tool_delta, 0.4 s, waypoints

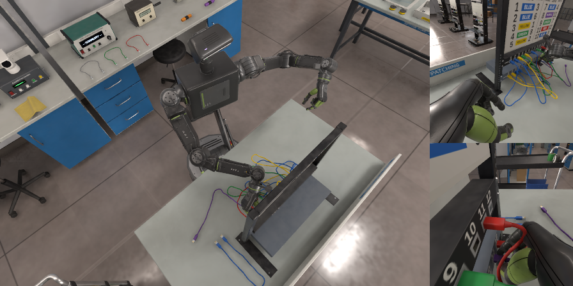R 132 1218 272, 37 78 -51, -83 3 -55, 0, tips 9 40 122, 15 61 127, 6 45 63, -10 43 56, -22 42 51. L 427 1038 806, -61 77 -18, -30 -1 96, 14, tips 15 -26 124, 15 -67 126, 7 -44 74, -10 -40 66, -21 -39 60. Base. Camera 1322, -5 87 49, 100 6 0

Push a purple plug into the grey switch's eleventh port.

R499503502501499500500t510525488i508462481m500500500r500500500l500500500 L500499500500500500499t500500500i500500500m500500500r500500500l500500500 B500500499
